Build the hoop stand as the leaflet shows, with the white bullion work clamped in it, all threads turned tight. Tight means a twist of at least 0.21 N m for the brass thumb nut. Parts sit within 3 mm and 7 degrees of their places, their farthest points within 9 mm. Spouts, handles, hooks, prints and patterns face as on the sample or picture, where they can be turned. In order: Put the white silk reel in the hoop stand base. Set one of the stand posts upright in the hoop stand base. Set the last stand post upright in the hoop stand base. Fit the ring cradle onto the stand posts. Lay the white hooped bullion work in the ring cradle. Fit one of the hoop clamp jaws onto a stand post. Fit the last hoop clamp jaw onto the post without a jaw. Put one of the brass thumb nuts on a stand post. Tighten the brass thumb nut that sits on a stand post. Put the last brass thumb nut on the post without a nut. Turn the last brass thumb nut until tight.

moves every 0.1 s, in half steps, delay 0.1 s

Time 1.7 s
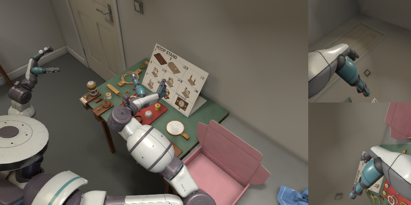C549 R491683447498491600593536505119t521486652i530630654m506630655e538729323 L358698506590487542543535417119t521513652i530370654m506370654e292822428

hold
R500496500 L500496500
R499488498e498504507 L499488498e510492500
R499478498e496502511 L499478498e516484498
R499468498e496494511 L500468497e519474495
R499460498e493482508 L500460497e518466497
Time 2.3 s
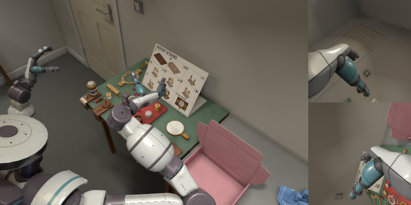C549 R491681447498491600593536506119t521486652i530630654m506630655e537729324 L358695506590487542543535417119t521513652i530370654m506370654e294821429

R499452498e494474509 L499452498e517458499
R500444500e494470512 L500444500e515452506
R500442500502500499500e494468512 L500444500500500500500e514450509
R500446500e494468509 L500446500e513452508
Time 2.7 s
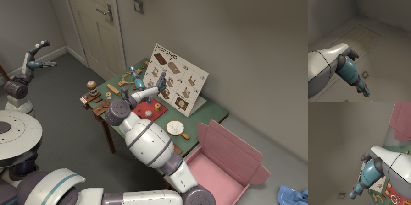C549 R491671446497491600593536506119t521486652i530630654m506630655e536725327 L358686505590487541543535417119t521513652i530370654m506370654e297812429

R500452500e495468506 L500452500e511456502
R500454500e495464504 L500454500e512456499
R500454500e495462504 L500454500e510456497
R500454500e495462504 L500454500e509456498
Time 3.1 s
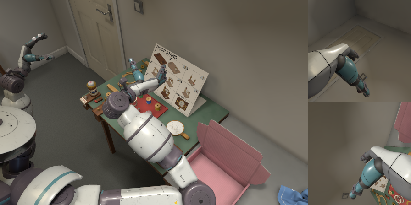C549 R491660446497491600593536506119t521486652i530630654m506630655e535718328 L358675505590487541543535417119t521513652i530370654m506370654e300803430

R500456500e496462501 L500454500e508458497
R500454500e496460501 L500454500e509456498
R500452500e495460504 L500452500502500499500e510454500
R500454500e495462504 L500454500e509456498
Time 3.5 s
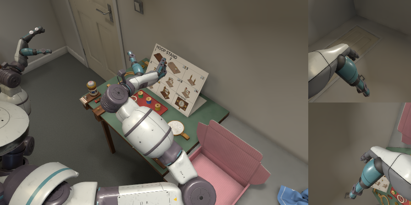C549 R491651446497490600593536506119t521486652i530630654m506630655e534710328 L358666505590487541543535417119t521513652i530370654m506370654e301794430

R500454500e495462504 L498454501e510456500
R499456498e496460501 L500456500e509456498
R499456498e496460498 L500458500e508458497
R499456498e496462498 L500456500e509456496
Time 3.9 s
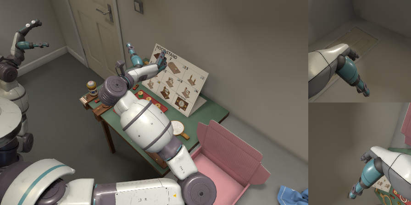C549 R491642446497490600593536506119t521486652i530630654m506630655e533702329 L358656505590486541543536417119t521513652i530370654m506370654e303785430

R500456500e495460496 L499454498e509454496
R500456500e495458496 L499454498e510454493
R500454500e494458495 L500456500e508454491
R499454498e494458495 L500454500e510452490
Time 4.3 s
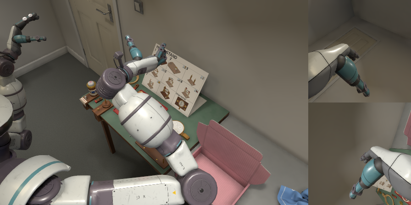C549 R490632446497490600593536506119t521486652i530630654m506630655e532692328 L357646505590486541544536417119t521513652i530370654m506370654e305774428

R502452499e492456493 L500454500e510452490
R502458499e491458492 L500458500e512454486
R501460502e490460490 L500460500e511454482
R500470503e489462486 L501468502e509458473
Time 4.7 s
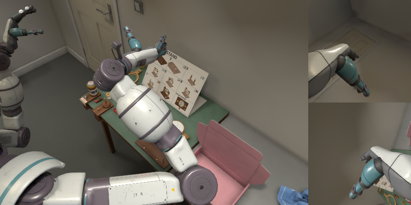C549 R491622446497490600593536506119t521486652i530630654m506630655e530684327 L357637505590486541544536417119t521513652i530370654m506370654e308764426

R500478503e491468484 L501478502498500501500e508464471
R502492503e493484490 L502492503e509480478
R504502505498500501500e496500501 L502502503e506494488
R504506505 L502504503
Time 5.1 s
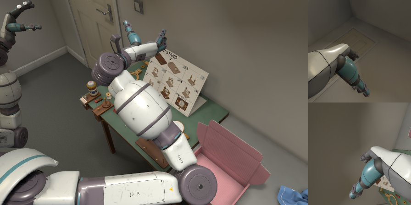C549 R491619446497490599593536506119t521486652i530630654m506630655e529679324 L358634506590486541543535417119t521513652i530370654m506370654e309759421

L501498502
hold
hold
R498496497
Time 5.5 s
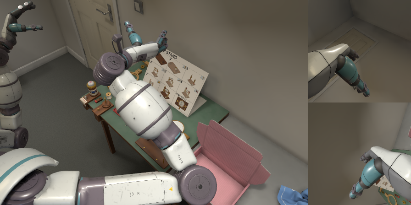C549 R491620447497491600593536506119t521486652i530630654m506630655e528680325 L358635506590487541543535417119t521513652i530370654m506370654e309760421

B500501497
B502504489
B504508476
B506513463
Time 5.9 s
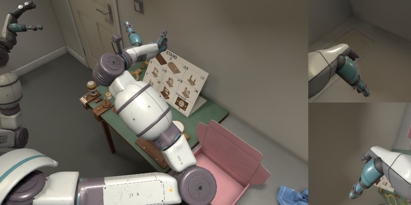C549 R492620446498491600593536505119t521486652i530630654m506630655e528680323 L359634506590487540542535417119t521513652i530370654m506370654e310760422

B507517451
B509520441
B510523432
B512525424
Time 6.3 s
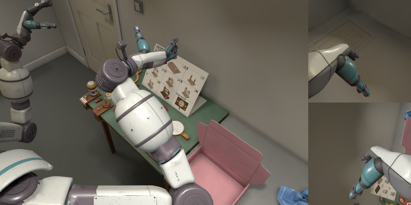C549 R503620434511491599593536493119t521486652i530630654m506630655e523680307 L379634510595487529532535412119t521513652i530370654m506370654e319760432

B513527419
B514528416
B514528416
B513527418
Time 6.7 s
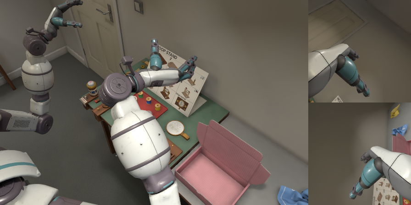C549 R517620409532491594589536473119t521486652i530630654m506630655e509680281 L413634511599487507512535407119t521513652i530370654m506370654e338760448

B512526422
B511524428
B511522435
B509518444
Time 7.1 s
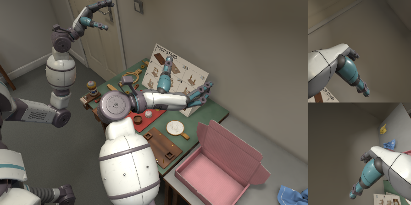C549 R526619382552491585581536454119t521486652i530630654m506630655e490680259 L447634504598487485491535407119t521513652i530370654m506370654e360760459

B507515455
B504511468
B503507481
hold
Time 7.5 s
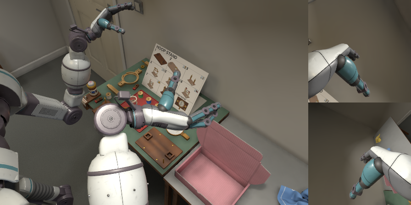C549 R529620364563491577574536443119t521486652i530630654m506630655e476680246 L467634496595487472478535409119t521513652i530370654m506370654e375760464

hold
hold
hold
hold
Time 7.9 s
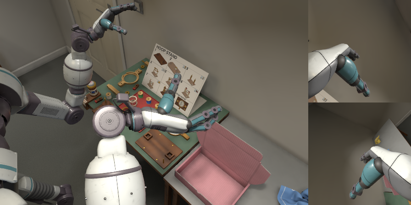C549 R529620363564491576573536443119t521486652i530630654m506630655e476680246 L468634495595487471477535409119t521513652i530370654m506370654e375760464

hold
hold
R500502503
R499506506500498503500
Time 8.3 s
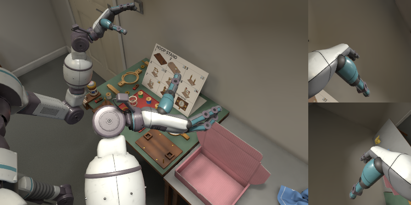C549 R529619363564491576573536443119t521486652i530630654m506630655e476680246 L468634495595487471477535409119t521513652i530370654m506370654e375760464

R499510508501494504500
R497514512502490506500e495500494
R496520518502488509500e496498491
R494524522503488510500e495498494
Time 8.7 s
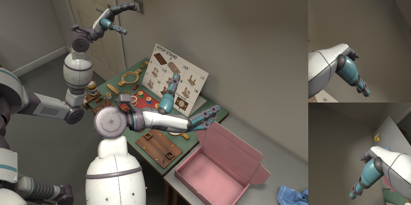C549 R528623366560493580575540447119t521486652i530630654m506630655e475681246 L468634495595487471477535409119t521513652i530370654m506370654e375760464

R492526526502484513500e495500494
R487530530505482516500e494502492
R484538532506480518500e493502490
R480536533507478520500e492500489
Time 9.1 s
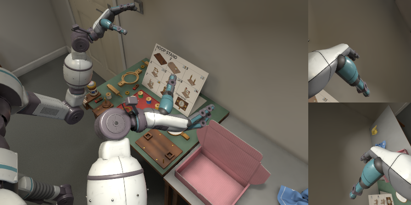C549 R525629372551495586576549458119t521486652i530630654m506630655e474681245 L468634495595487471477535409119t521513652i530370654m506370654e375760464

R477540535508476524500e492500486
R471540537509474526500e490500487
R466540538512472529500e489500486
R462538536514472532500e488500484
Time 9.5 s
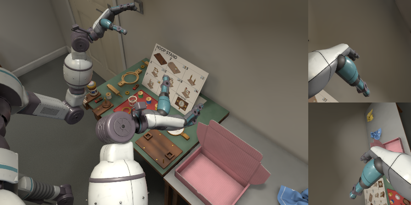C549 R519637380536497593572565474119t521486652i530630654m506630655e473681242 L468634495595487471478535409119t521513652i530370654m506370654e375760464

R459538536517472535500e488502484
R454534535518472537500e488500484
R450530533520472540500e487500482
R449526529523474543500e485500481
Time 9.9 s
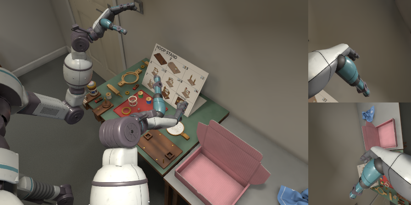C549 R511643387522492597559581493119t521486652i530630654m506630655e471682240 L468634495595487471477535409119t521513652i530370654m506370654e375760464

R448516524526476548500e485500481
R449510522526476551500e485500481
R451502518528478554500e485500481
R457492513531480554500e484498482
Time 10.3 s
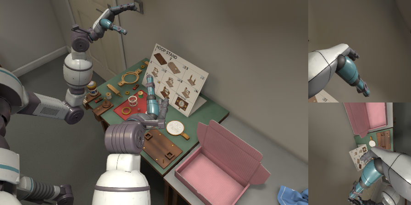C549 R500645392511479597528594517119t521486652i530630654m506630655e468682237 L468634495595487471477535409119t521513652i530370654m506370654e375760464

R463488508532482559500e484500479
R470478503533486560500e484500482
R479474499534490565500e483500481
R490468493535494566500e483500481
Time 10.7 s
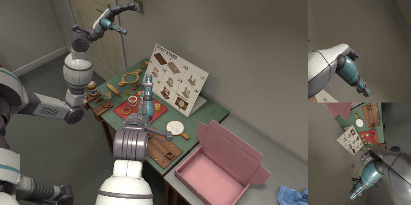C549 R493641393515460590482589542119t521486652i530630654m506630654e464682232 L468634495595487471477535409119t521513652i530370654m506370654e375760464

R503468490536496568500e483500481
R516468485536498571500e484502482
R530468480536502571500e482500483
R540478477533506573500e482504483
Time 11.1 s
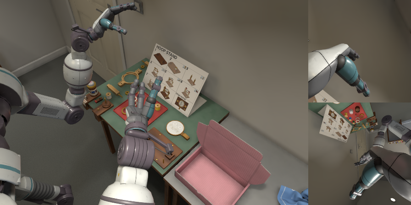C549 R496634389537451579445557561119t521486652i530630654m506630654e461681228 L468634495595487471477535409119t521513652i530370654m506370654e375760464

R551482474533510573500e482502483
R563494470531512574500e482502483
R570506467531514574500e483502485
R575516463529516574500
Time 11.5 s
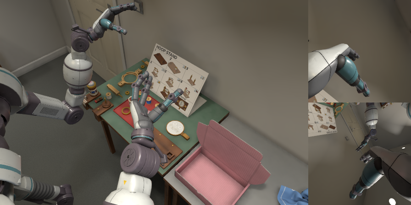C549 R507632384562459567432516572119t521486652i530630654m506630654e458681226 L468634495595487471477535409119t521513652i530370654m506370654e375760464

R577528462525518572500
R574538459522520571500
R573550457520522570500
R569562455518524569500e483496485
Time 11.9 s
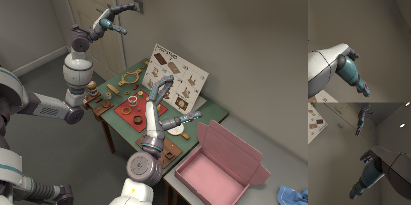C549 R525641374586491551449466579119t521486652i530630654m506630654e454680221 L468634495595487471477535409119t521513652i530370654m506370654e375760464

R562572456516524568500e485500487
R554578456514524568500e485498484
R546584455511524564500e486494485
R536586455510524563500e487496490
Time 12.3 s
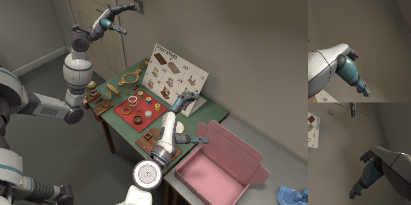C549 R536656366589523539480443580119t521486652i530630654m506630654e452680220 L468634495595487471477535409119t521513652i530370654m506370654e375760464

R527588457508522560500
R519586458505522556500
R510586460504520555500
R501582462503520550500
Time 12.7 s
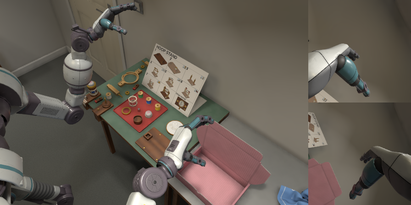C549 R541675356578556528517438576119t521486652i530630654m506630654e449678217 L468634495595487471477535409119t521513652i530370654m506370654e375760464

R495578464502518546500
R490572467501518544500e492502493
R487566470501516542500
R484560472499514538500
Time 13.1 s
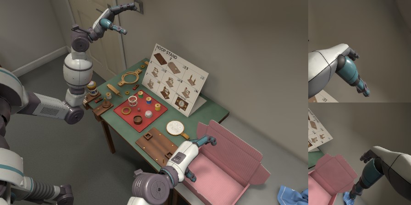C549 R539691349559578522546446571119t521486652i530630654m506630654e447677215 L468634495595487471477535409119t521513652i530370654m506370654e375760464

R483550475497512532500
R483544478497510530500
R483540481499510526500
R485532484499508521500
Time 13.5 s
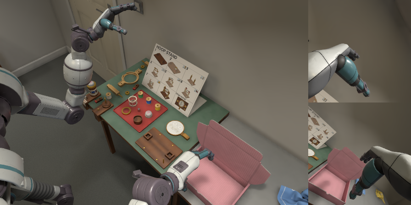C549 R534702344542589517562458567119t521486652i530630654m506630654e446676214 L468634495595487471477535409119t521513652i530370654m506370654e375760464

R486526488498506517500
R488518491500504513500
R492514493500504510500
hold
